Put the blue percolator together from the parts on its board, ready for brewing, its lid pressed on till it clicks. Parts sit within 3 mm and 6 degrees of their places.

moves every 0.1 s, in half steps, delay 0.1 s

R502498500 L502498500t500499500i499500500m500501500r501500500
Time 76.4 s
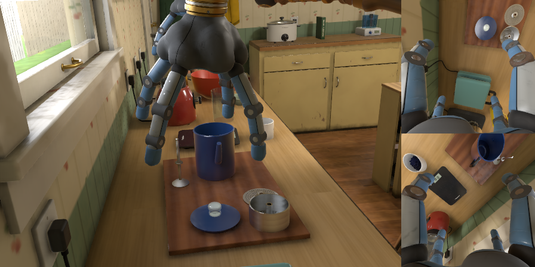C520 R486541551490599488401489493195t500390679i609500679m500609679r391500679e560502634 L491550396486599509553500585196t500610679i610500679m500390679r390500679e589511342

L502498509497504503500t500494500i494500500m500506500r506500500
L501500521493512511500t500489500i488500500m500511500r511500500
L501500531490518516500t500489500i489500500m500511500r511500500
L502500537489522520500t500492500i489500500m500511500r511500500
L501500541489526522500t500494500i489500500m500511500r511500500
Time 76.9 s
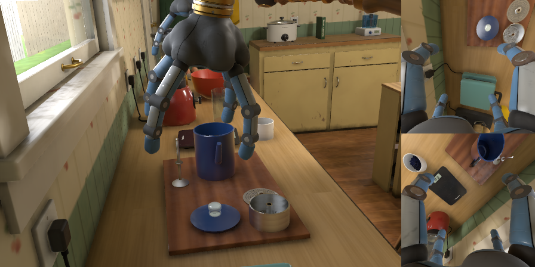C520 R486541551490599488401489493195t500390679i609500679m500609679r391500679e560502634 L491551401478597505561510579175t500597679i597500679m500403679r403500679e589512342

L499502543487526522500t500495500i489500500m500511500r511500500e500504500
L499502543487526522500t500494500i489500500m500511500r511500500e498502502
L501500543489526522500t500493500i489500500m500511500r511500500e500510502
L501502543489526522500t500492500i489500500m500511500r511500500e500512502
L499502541489524522500t500491500i489500500m500511500r511500500e500510502
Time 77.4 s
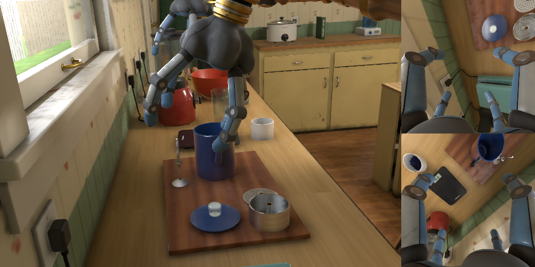C520 R485541551490599488401489493195t500390679i609500679m500609679r391500679e560502634 L489551413459591501574533559148t500587679i580500679m500420679r420500679e590513341

L499502541489524522500t500491500i488500500m500512500r512500500e500510502
L501502541487526522500t500491500i488500500m500512500r512500500
R504500501 L501502541487526522500t500491500i488500500m500512500r512500500
L499502541489526522500t500491500i488500500m500512500r512500500
L499502541489526522500t500489500i488500500m500512500r512500500
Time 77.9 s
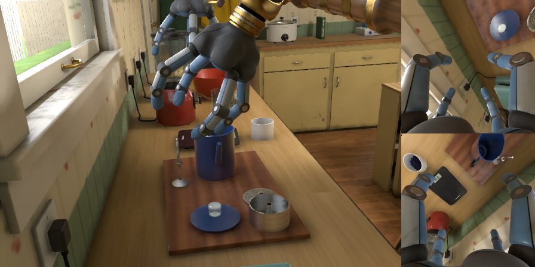C520 R486542551490599488401489493195t500390679i609500679m500609679r391500679e560502634 L488552423443582502577553537118t500574679i564500679m500436679r436500679e591516341

L499504543487526522500t500488500i487500500m500513500r513500500e497510503
L497506551487528520500t500488500i487500500m500513500r513500500e490506508
L497508559486530515500t500487500i487500500m500513500r513500500e481500512
L495512569484530507500t500487500i487500500m500513500r513500500
L493516578484528496500t500487500i487500500m500513500r513500500
